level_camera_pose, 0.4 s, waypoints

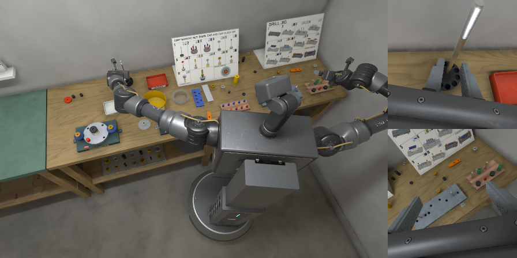R 758 892 839, 12 64 76, 99 0 -15, 110. L -409 1128 1020, -2 65 76, 100 0 2, 27. Base. Camera 1244, 4 88 48, 100 -4 0
R689723460512564576599500485110 L398782505498565576600500502027 B500500500

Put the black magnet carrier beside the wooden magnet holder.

L397782509499565576600500502018
